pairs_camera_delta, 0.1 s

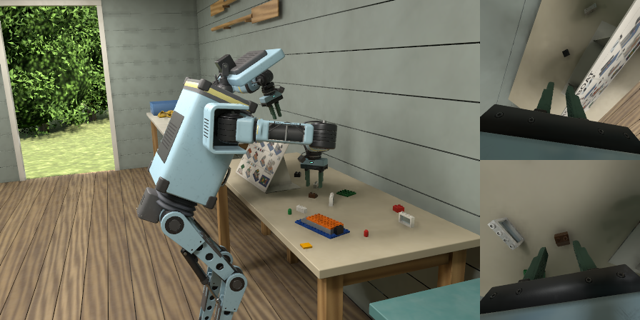R 332 109 1877, 5 97 23, -82 -9 57, 50. L 193 -230 2179, 33 89 32, -78 45 -43, 24. Base. Camera 615, -4 -97 -23

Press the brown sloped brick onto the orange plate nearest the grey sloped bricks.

R: position x=-2 y=+19 z=+8 rotation rx=+0.0 ry=-0.1 rz=+0.0 | L: position x=+0 y=+0 z=+0 | base forward=+0 left=+0 turn_left=+0.0
